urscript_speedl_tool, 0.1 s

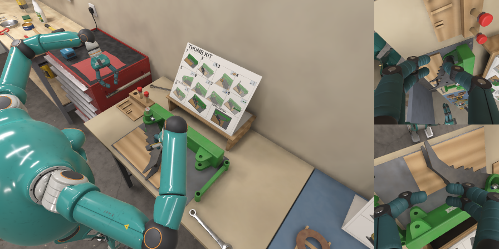R -95 709 470, -26 94 24, -46 -34 82, 28, tips 0 -23 129, 12 22 131, -12 22 131. L -387 679 871, 32 90 -29, 88 -17 44, 22, tips 0 20 146, 12 -19 147, -12 -20 146. Base. Camera 900, 0 75 66, 100 0 0

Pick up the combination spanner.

speedl(in_tool([0.067, -0.110, -0.019, 0.35, 0.01, -1.30]), a=5) # right
rq_move(199) # right
set_thumb([0.000, 0.000, 0.000]) # right
set_index([0.000, 0.000, 0.000]) # right
set_middle([0.000, 0.000, 0.000]) # right
speedl(in_tool([0.000, 0.000, 0.000, 0.00, 0.00, 0.00]), a=5) # left
rq_move(209) # left
set_thumb([0.000, 0.000, 0.000]) # left
set_index([0.000, 0.000, 0.000]) # left
set_middle([0.000, 0.000, 0.000]) # left
set_base([0.000, 0.000, 0.00])
